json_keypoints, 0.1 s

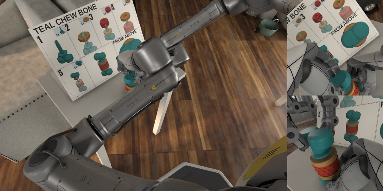R 569 80 19, -35 66 -67, 88 47 0, 12, tips 15 30 134, 16 68 135, 7 48 67, -11 46 60. L 568 82 127, 0 1 -100, -100 -10 0, 29, tips 15 -26 134, 26 -72 136, 7 -73 136, -11 -43 71. Base. Camera 179 313 691, 43 -33 -84, -53 -84 6
{"right": {"points": [611.2, 0.6, 99.5, 555.4, 72.2, 19.4, 583.5, 87.2, 19.5], "thumb": [15.2, 30.2, 134.0], "index": [16.5, 67.9, 135.1], "middle": [7.2, 48.5, 67.3], "ring": [-10.8, 46.5, 59.9]}, "left": {"points": [568.6, 81.1, 247.1, 543.5, 79.6, 127.1, 592.8, 84.4, 127.0], "thumb": [14.6, -26.4, 134.5], "index": [25.8, -71.6, 135.8], "middle": [6.8, -72.6, 135.9], "ring": [-10.7, -43.3, 71.2]}, "base": [0.0, 0.0, 0.000]}

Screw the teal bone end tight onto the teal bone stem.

{"right": {"points": [611.4, 0.4, 99.2, 560.8, 74.8, 19.1, 578.5, 84.2, 19.2], "thumb": [14.3, 38.3, 132.0], "index": [17.3, 60.6, 133.1], "middle": [7.1, 47.7, 67.9], "ring": [-10.8, 45.6, 60.5]}, "left": {"points": [568.3, 80.9, 246.2, 550.9, 80.5, 126.2, 584.7, 83.2, 126.1], "thumb": [15.1, -32.4, 132.9], "index": [25.6, -68.6, 135.5], "middle": [6.8, -67.0, 133.9], "ring": [-10.7, -43.2, 70.3]}, "base": [0.0, 0.2, 0.000]}
